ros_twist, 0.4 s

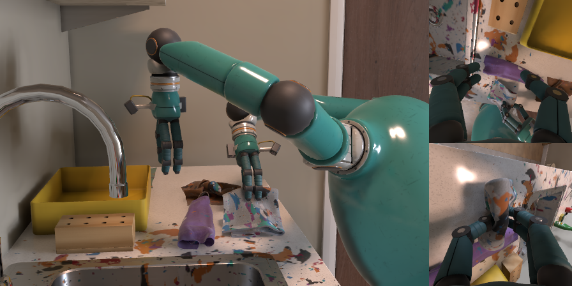R 211 345 69, -45 43 -78, -56 55 62, 7, tips 0 -12 145, 12 12 147, -12 12 146. L 295 535 173, 1 0 -100, 83 -56 1, 70, tips 0 44 146, 12 -43 147, -12 -43 147. Base. Camera -451 1310 412, 61 -77 -18, -78 -62 -1

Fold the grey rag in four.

right_twist: {linear: {x: 0.020, y: -0.019, z: -0.017}, angular: {x: 0.03, y: 0.03, z: 0.00}}
right_gripper: {position: 0.000}
right_thumb: {thumb_x: 0.000, thumb_y: 0.000, thumb_z: 0.000}
right_index: {index_x: 0.000, index_y: 0.000, index_z: 0.000}
right_middle: {middle_x: 0.000, middle_y: 0.000, middle_z: 0.000}
left_twist: {linear: {x: 0.000, y: 0.000, z: 0.000}, angular: {x: 0.00, y: 0.00, z: 0.00}}
left_gripper: {position: 0.070}
left_thumb: {thumb_x: 0.000, thumb_y: 0.000, thumb_z: 0.000}
left_index: {index_x: 0.000, index_y: 0.000, index_z: 0.000}
left_middle: {middle_x: 0.000, middle_y: 0.000, middle_z: 0.000}
cmd_vel: {linear: {x: 0.000, y: 0.000}, angular: {z: 0.000}}
